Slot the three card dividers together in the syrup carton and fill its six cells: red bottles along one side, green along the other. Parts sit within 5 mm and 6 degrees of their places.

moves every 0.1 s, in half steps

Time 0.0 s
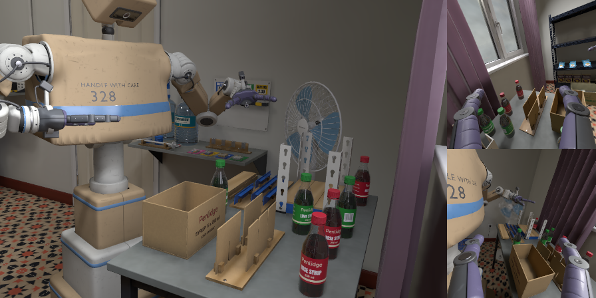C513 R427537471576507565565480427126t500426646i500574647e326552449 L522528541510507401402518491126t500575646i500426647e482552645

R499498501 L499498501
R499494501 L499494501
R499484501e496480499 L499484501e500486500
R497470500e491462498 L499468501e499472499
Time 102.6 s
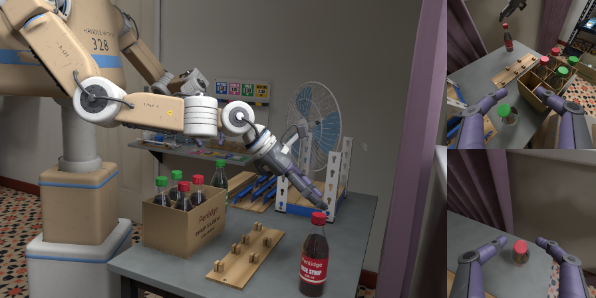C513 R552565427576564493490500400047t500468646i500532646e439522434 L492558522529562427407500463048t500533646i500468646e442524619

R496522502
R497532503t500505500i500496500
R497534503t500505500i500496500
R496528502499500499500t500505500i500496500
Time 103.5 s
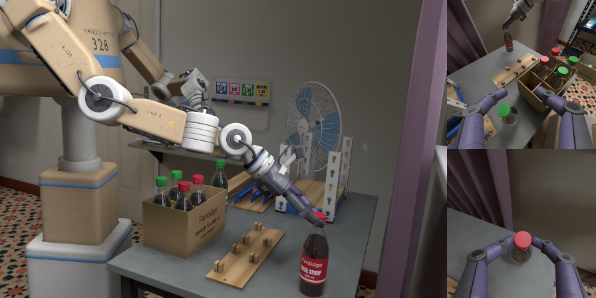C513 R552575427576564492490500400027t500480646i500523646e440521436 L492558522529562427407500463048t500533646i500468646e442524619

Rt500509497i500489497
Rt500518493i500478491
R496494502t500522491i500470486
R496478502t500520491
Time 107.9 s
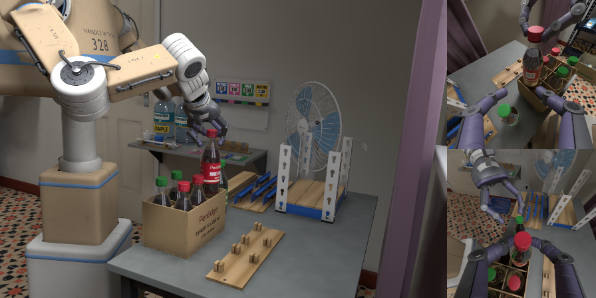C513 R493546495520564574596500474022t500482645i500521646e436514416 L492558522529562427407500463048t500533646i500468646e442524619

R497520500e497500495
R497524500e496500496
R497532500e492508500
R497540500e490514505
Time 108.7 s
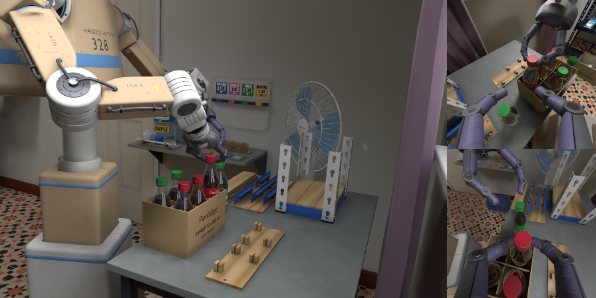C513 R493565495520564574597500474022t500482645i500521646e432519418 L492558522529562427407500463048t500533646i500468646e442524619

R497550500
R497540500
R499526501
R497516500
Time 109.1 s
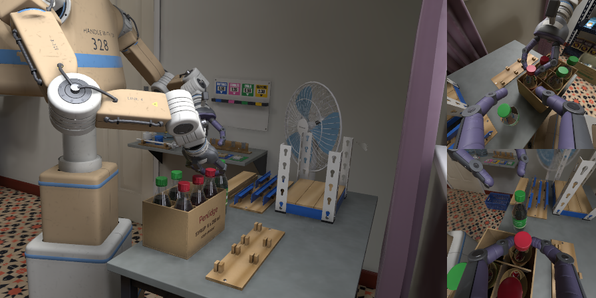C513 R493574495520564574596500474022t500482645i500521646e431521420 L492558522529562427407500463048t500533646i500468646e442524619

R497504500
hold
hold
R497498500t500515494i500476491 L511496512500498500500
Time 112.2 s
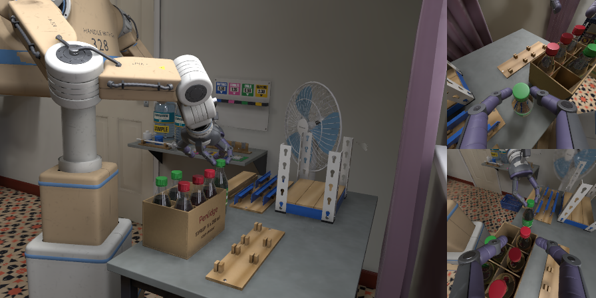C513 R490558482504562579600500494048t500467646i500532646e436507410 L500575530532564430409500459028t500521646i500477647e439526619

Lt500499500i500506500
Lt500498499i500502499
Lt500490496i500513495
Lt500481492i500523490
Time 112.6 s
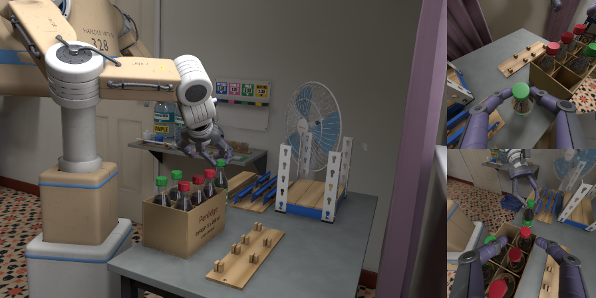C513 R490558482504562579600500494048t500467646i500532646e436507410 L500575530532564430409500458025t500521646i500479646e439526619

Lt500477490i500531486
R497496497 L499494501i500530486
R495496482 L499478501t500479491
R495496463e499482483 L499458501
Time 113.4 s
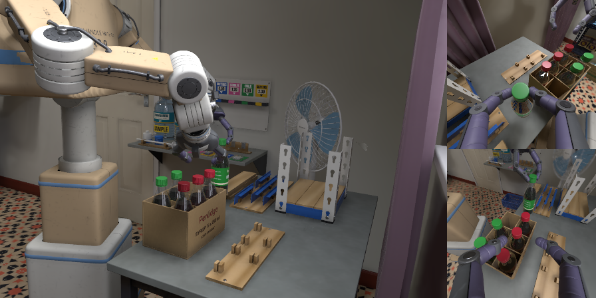C513 R489557466504561579600501495048t500467646i500532646e434501403 L500555530532564431409501458023t500519645i500479646e443521621

R496496480 L480398480500510500500
L464414460499518501500
L447442439499526501500
L436468427500530500500
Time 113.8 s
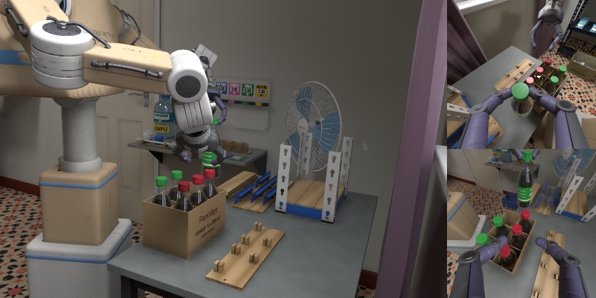C513 R489557464503561579600501495048t500467646i500532646e434499402 L491540519522564427404501472023t500519645i500479646e453515616

L436486427500530500500e524490449
L440494433500530500500e520492451
L452496449499524501500e515494460
L467496468499516501500
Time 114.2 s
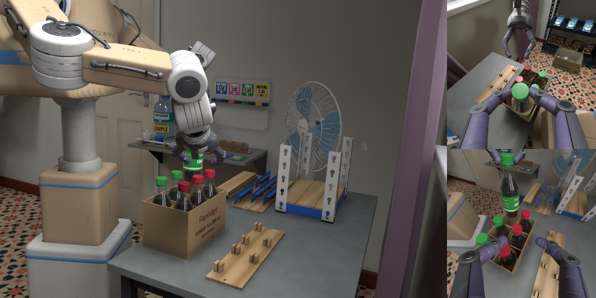C513 R489557464503561579600501495048t500467646i500532646e434499402 L480540506508565424400500490023t500519645i500479646e457514606

L484494485
hold
L497496503
hold
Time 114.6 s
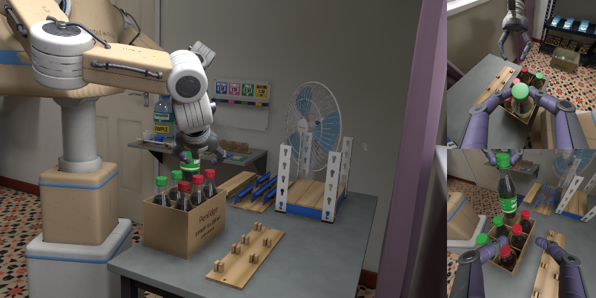C513 R489557464503561579600501495048t500467646i500532646e434499402 L479540505506564424400500492023t500519645i500479646e457513604

hold
L496506502
L493516502
L495520503
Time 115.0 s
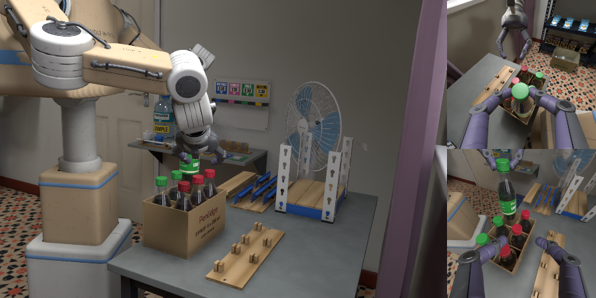C513 R489557464503561579600501495048t500467646i500532646e434499402 L478542504506564424400500492023t500519645i500479646e456515604

L497518503500500497500
L497518503
L497518503
L497520503
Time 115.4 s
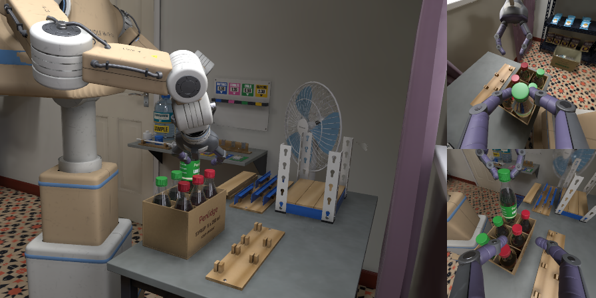C513 R489557464503561579600501495048t500467646i500532646e434499402 L478546504507564424400501492023t500519645i500479646e454517605

L497524503
L497532503
L497542503
L497548503
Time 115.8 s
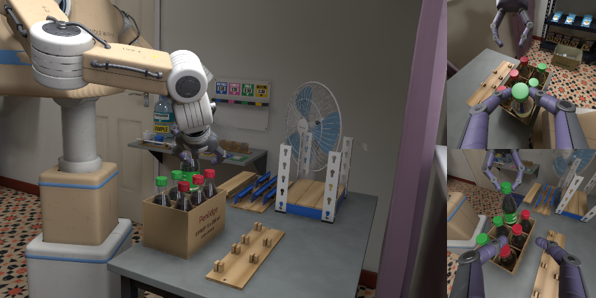C513 R489557464503561579600501495048t500467646i500532646e434499402 L478556504507564424400501492023t500519645i500479646e451521605

L497552503
L497554503
L497552503
L497546503
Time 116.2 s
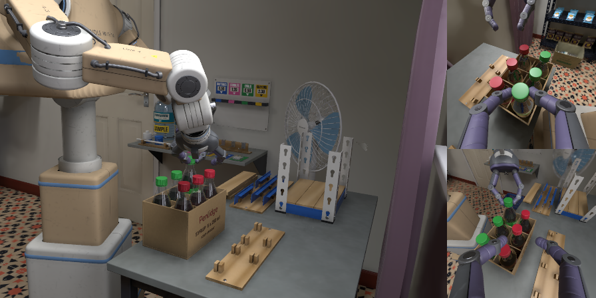C513 R489557464503561579600501495048t500467646i500532646e434499402 L478568504507564424400501492023t500519645i500479646e446525605

L497540503
L497528503
L497516503
L497504503
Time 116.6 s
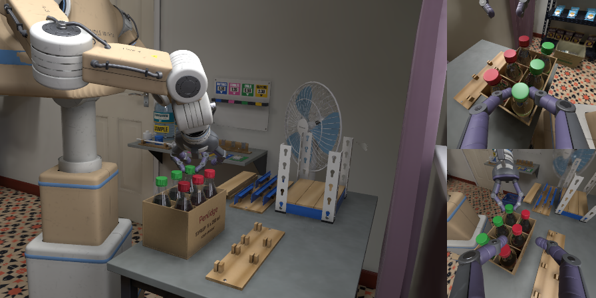C513 R489557464503561579600501495048t500467646i500532646e434499402 L478574504507564424400501492023t500519645i500479646e444527604

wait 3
L499498501t500489496i500516494
L499496501t500501500i500501500
L499488501t500502500i500498500
L497474503t500504500i500496500
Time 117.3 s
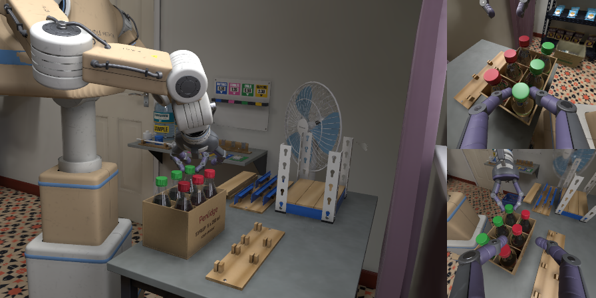C513 R489557464503561579600501495048t500467646i500532646e434499402 L478573504507564424400501492027t500521646i500478646e444527604

L495452514t500510500i500490500
L495434530t500524500i500478500
L495422554e521470548
L493418571
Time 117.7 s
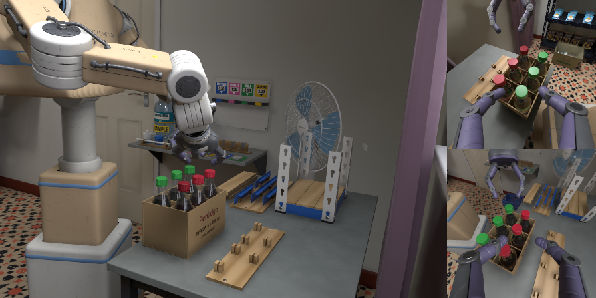C513 R489557464503561579600501495048t500467646i500532646e434499402 L478561510507564424400501492065t500542646i500460647e446523611

L491422576
L491428570
L493446556
L494464537
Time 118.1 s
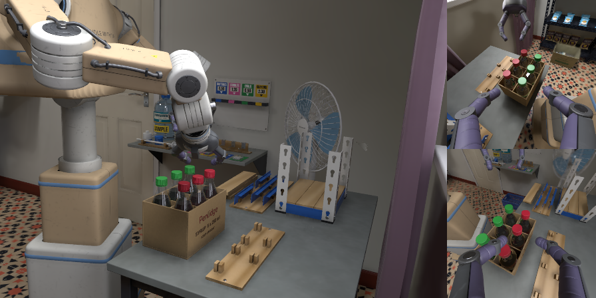C513 R489557464503561579600501495048t500467646i500532646e434499402 L477547525507564424400502492074t500546646i500455646e448516623

L497480519
hold
L499496501
hold
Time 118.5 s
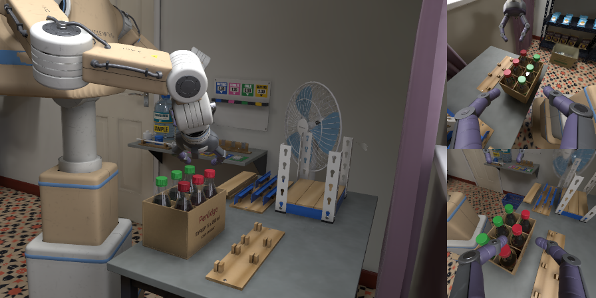C513 R489557464503561579600501495048t500467646i500532646e434499402 L476544527507564424400501492074t500546646i500455646e448515625

hold
hold
hold
hold
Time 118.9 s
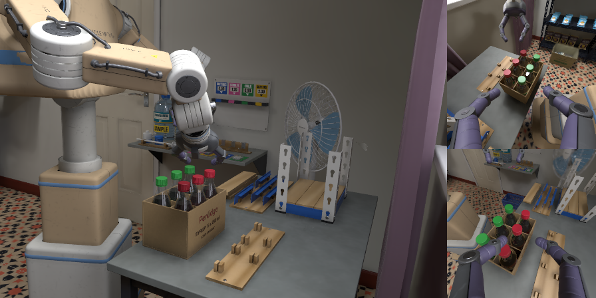C513 R489557464503561579600501495048t500467646i500532646e434499402 L476544527507564424400501492074t500546646i500455646e448515625

hold
hold
hold
hold
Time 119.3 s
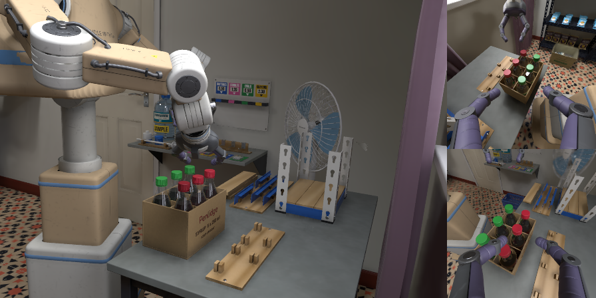C513 R489557464503561579600501495048t500467646i500532646e434499402 L476544527507564424400501492074t500546646i500455646e448515625

done
